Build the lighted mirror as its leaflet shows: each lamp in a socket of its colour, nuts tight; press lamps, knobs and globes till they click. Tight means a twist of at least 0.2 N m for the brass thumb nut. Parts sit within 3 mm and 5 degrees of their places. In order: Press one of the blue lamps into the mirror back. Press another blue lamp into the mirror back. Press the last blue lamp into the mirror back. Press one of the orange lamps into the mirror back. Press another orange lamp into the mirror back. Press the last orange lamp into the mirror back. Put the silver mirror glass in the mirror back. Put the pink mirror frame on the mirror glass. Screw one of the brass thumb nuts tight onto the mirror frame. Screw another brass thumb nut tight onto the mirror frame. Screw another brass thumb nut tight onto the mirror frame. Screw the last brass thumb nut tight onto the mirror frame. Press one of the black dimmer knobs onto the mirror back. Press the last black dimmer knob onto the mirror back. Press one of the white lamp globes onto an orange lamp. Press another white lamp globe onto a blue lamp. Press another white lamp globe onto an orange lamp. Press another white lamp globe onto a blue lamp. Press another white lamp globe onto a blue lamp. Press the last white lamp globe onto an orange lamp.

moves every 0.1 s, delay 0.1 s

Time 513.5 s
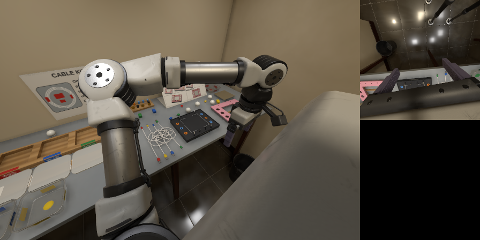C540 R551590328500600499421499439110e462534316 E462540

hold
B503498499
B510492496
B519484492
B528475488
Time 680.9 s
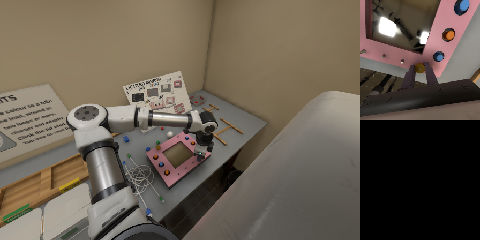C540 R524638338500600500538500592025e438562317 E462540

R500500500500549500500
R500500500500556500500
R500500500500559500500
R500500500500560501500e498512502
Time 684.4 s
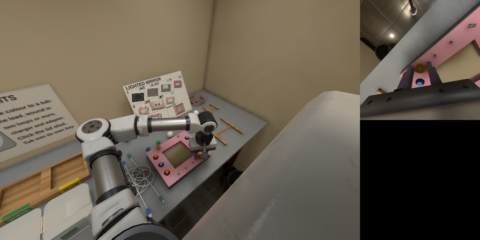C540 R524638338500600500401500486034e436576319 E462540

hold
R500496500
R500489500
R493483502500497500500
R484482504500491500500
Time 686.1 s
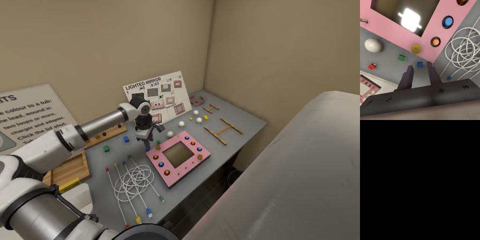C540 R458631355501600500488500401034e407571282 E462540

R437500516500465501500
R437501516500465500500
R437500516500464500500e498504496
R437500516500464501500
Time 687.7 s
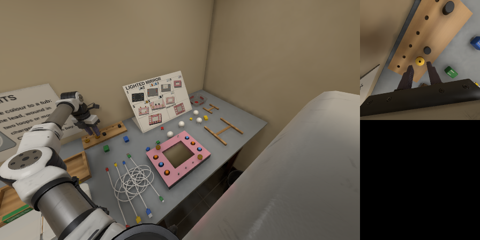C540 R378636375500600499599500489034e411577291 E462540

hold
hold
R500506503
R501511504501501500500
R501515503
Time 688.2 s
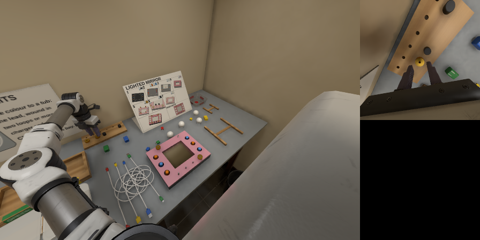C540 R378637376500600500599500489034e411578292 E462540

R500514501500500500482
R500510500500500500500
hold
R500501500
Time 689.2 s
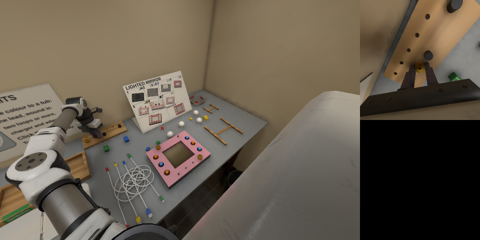C540 R378643376500600500599500488024e411581292 E462540

R502474500500499500500
R506470500500497500500
R518475499500492500500
R531485499500486500500
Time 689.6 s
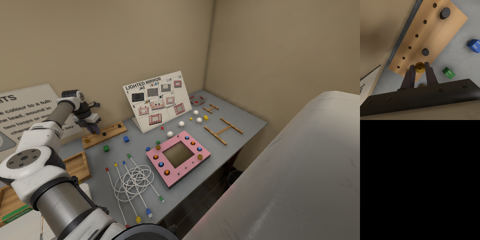C540 R380633376500600501600500491024e411576291 E462540

R547494499500479500500
R557498499500473499500
R564499498500471499500
R565498498500470499500
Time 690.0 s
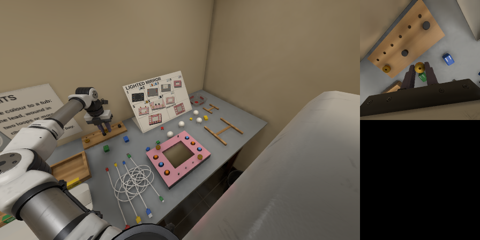C540 R400630376499600500597500523024e408571286 E462540

R565499499500470499500
R565499499500470499500
R565500499500470499500
R565499498500470499500
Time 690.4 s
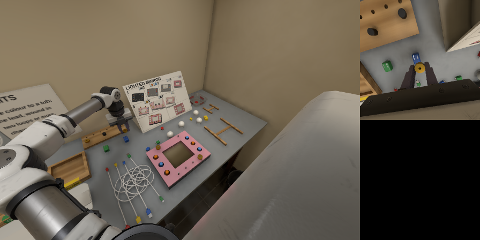C540 R427630375500600500579500561024e409567285 E462540

R565499498500470499500
R565499498500470499500
R565499498500470500500
R565499498500470500500
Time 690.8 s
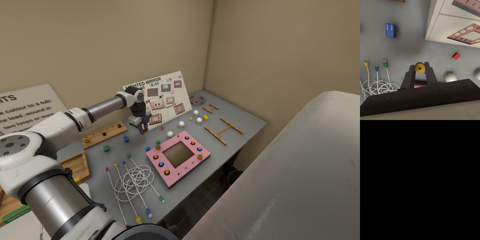C540 R454629374500600500547500588024e413563291 E462540

R565499499500470499500
R563499499500470499500e522495526
R561499498500472499500
R556499498500474500500
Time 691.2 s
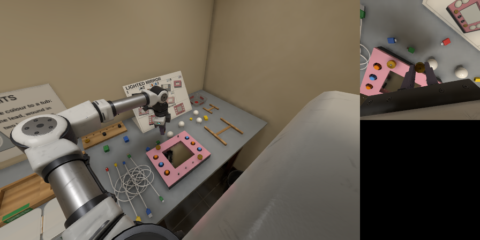C540 R480629373500600500506500600024e422559302 E462540

R544500498500480500500
R531501499500486500500
R516504500500492499500
R506506500
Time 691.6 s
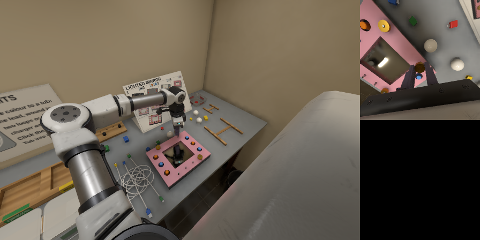C540 R497629372499600500481500598024e431557310 E462540

R500505500
hold
hold
R500504501
R501508501
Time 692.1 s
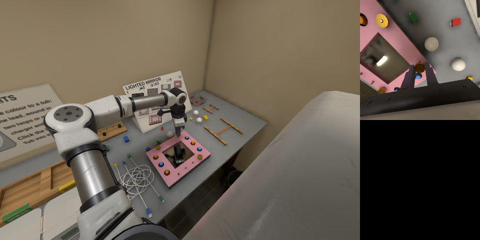C540 R497631372500600500479500598024e432558311 E462540

R501511501
R501510500
R501509500501500500500
R500508500
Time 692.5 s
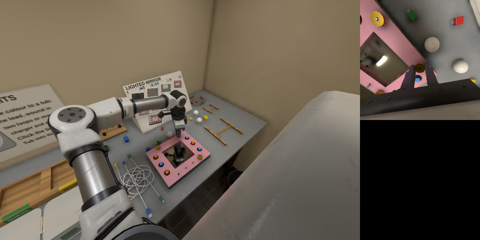C540 R497635372500600500479500598024e432560312 E462540

R500507500
R500505500
hold
hold
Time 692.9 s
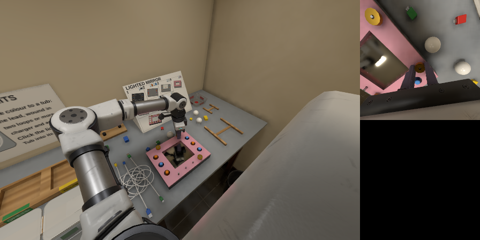C540 R498637373500600501479499598024e432561312 E462540

R500502500500519500500
R500501500500540501500
R500501500500554501490
R499500500500559501500
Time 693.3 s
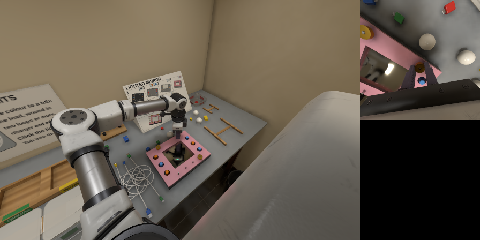C540 R498637372500600501515500599024e432562312 E462540

R500501500500562501500
R500501500500562501500
R500501501500562501500
R500501501499562501500
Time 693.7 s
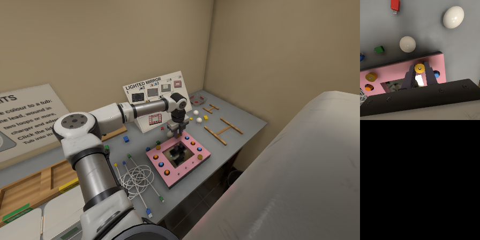C540 R498637372500600501585500552023e431566313 E462540

R500501501499563501500
R500501501500563500500e498512501
R500501501500562500500
R501501501500562500500
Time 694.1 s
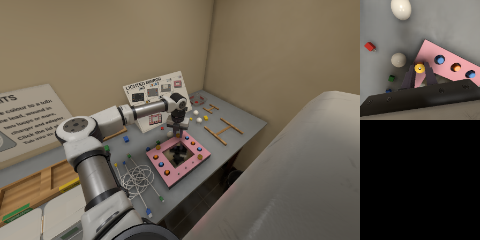C540 R497637372500600500594500466023e430569313 E462540

R501501501500562500500
R501501501500563501500
R501501501500563501500
R501501500500562500500
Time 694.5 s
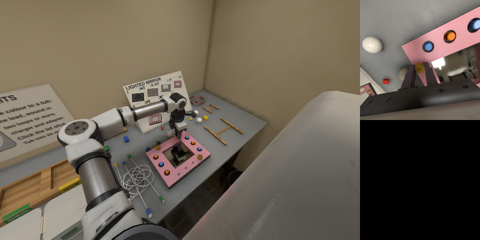C540 R497637372500600500533500406023e429572313 E462540

R502501500500562500500
R502501500500562500500
R502501500500563500500
R501501500500563500500
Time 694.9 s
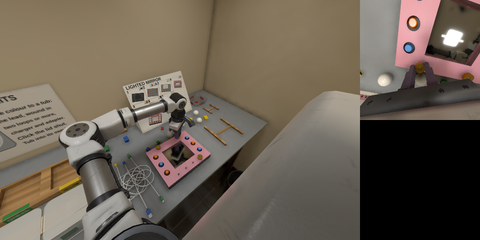C540 R497637373500600500448500415023e429574313 E462540

R501501499500562501500
R501501499500562501500e500508501
R501501499499563501500
R501501499499561501500
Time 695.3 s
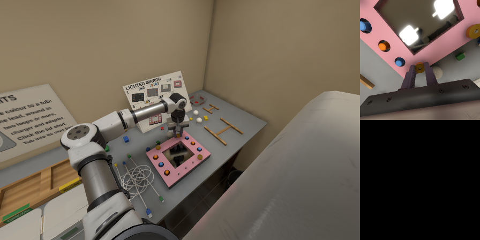C540 R497637373500600501401500487023e429577313 E462540

R501501499499550501500
R500501499500536501515
R500501499500516500509
R500501499500496500500
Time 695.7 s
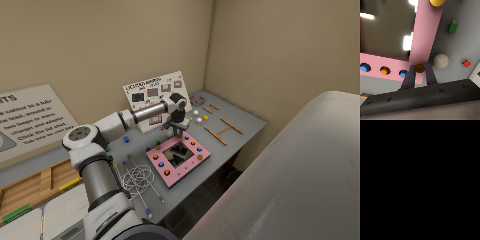C540 R497638373500600501413500548023e429578313 E462540

R500501499499471500500
R500500500500450500500
R500500500500439500500
R500500500500438500500
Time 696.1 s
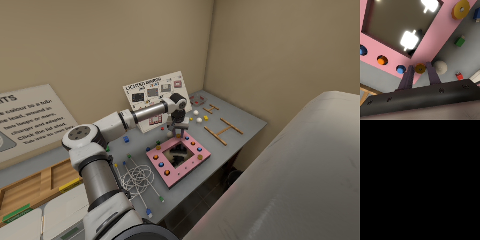C540 R498638372500600501400500502032e429577313 E462540

R500500500500438499500
R500499500500438499500
R500499500500437499500
R500500500500437500500e500499500
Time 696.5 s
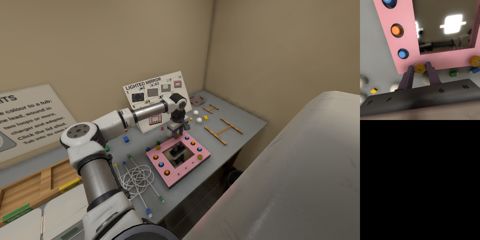C540 R497638372500600500435500424032e429575313 E462540

R500500500500438500500
R500500500500438499500
R500500500501438499500
R500500500500438500500
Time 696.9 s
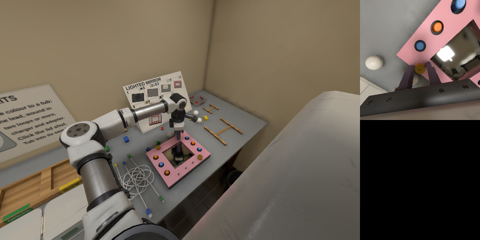C540 R498638372500600500518500402032e429575313 E462540

R500500500500438500500
R500500500500437499500
R500500500501437499500
R500500500500438500500
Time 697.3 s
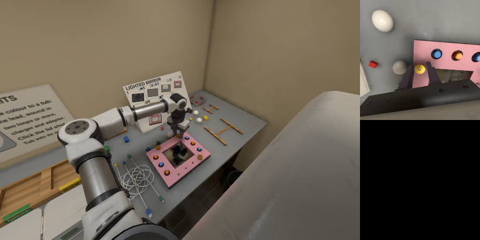C540 R498638372500600500588500453032e429572313 E462540

R500500500500438500500
R500500500500438499500
R500500500500438499500
R500500500500438500500
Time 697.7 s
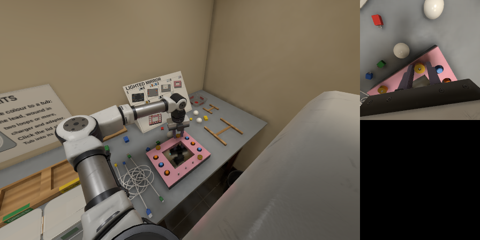C540 R498638372500600500592500538032e430569313 E462540

R500500500500437500500
R500499500500437500500
R500500500500438499500
R500500500501442499485
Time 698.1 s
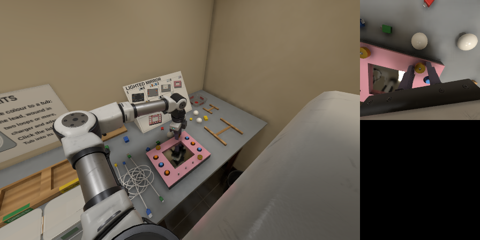C540 R497638372500600500528500596032e431565313 E462540

R500500500500459500500
R500500500500478500500
R500500500500492500500
hold
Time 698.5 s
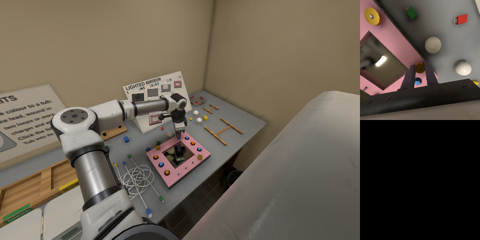C540 R498638372500600500478500597024e432561312 E462540

hold
R500500500500500500500
R500500500500500500490
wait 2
R500500500500519500500
R500500500500539501500
R500500500500554501500
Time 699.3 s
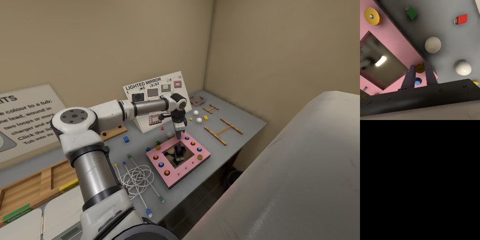C540 R498638372500600500486500599023e432562312 E462540

R500500500500559501500e497513501
R500500500500562500500
R500500500500562501500
R500500500500562501500
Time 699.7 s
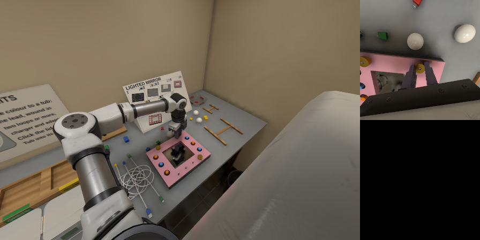C540 R498638372500600500562500578023e430566313 E462540

R500500501500563501500
R500500501499563501500
R500500501500563501500
R500500501500562501500
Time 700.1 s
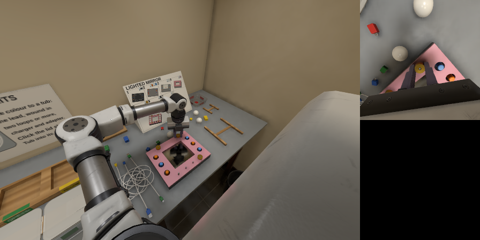C540 R497638372500600500600500500023e430569313 E462540

R501500501500562500500
R501500501500563500500
R501500500500563501500
R501500500500563501500
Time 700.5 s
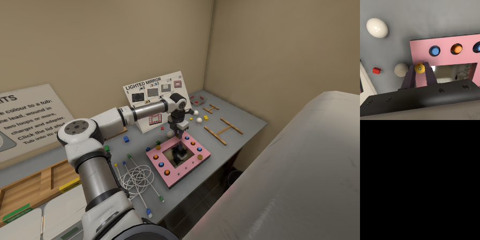C540 R497638372500600500563500422023e429572313 E462540

R501500500500562501500e500508501
R501500500500562500500
R501500500500563500500
R501500500500563500500
